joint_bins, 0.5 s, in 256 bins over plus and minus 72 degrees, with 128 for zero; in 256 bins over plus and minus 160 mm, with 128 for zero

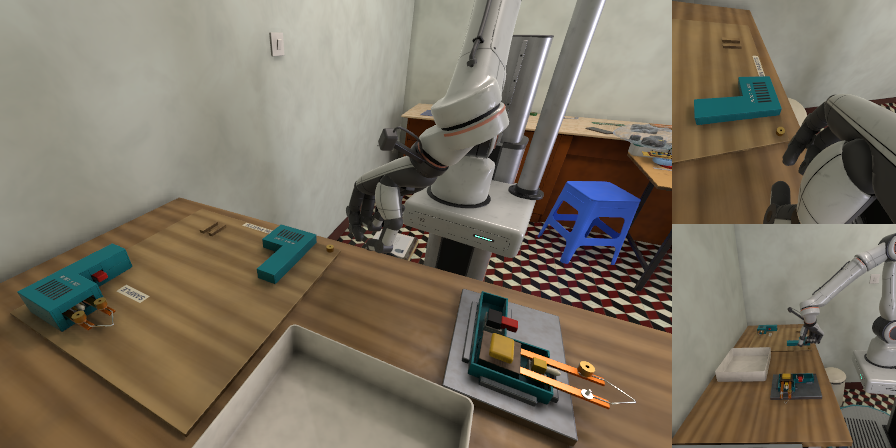R joints -10 3 128 -57 76 135, 478 -64 83, 31 -3 -95, -49 -86 -13, 11, tips 24 43 155, 25 90 156, 9 62 105, -14 57 94, -30 56 84. Torso joints 479. Base. Camera 925 174 433, -71 -48 -51, -57 82 0

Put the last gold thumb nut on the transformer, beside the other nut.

152 141 120 129 138 99 21 128 128 128 128 128 128 128 128 128 128 128 128 128 128 128 128 128 128 128
